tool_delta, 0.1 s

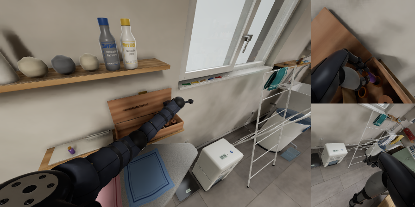R 584 139 -55, 0 100 0, 44 0 90, 96, tips 15 -12 123, 21 106 124, 4 106 125, -13 107 122, -28 104 102. L 108 510 640, -6 98 18, 26 19 -95, 8, tips 15 -34 125, 24 -56 126, 7 -58 125, -10 -43 56, -22 -42 51. Base. Head 26 34. Camera 1580, 0 56 83, 100 0 0

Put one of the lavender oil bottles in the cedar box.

R500500500 L501501503500500500492t501489496i498507498m500504498r500501500l500500500 B500500500 E500500
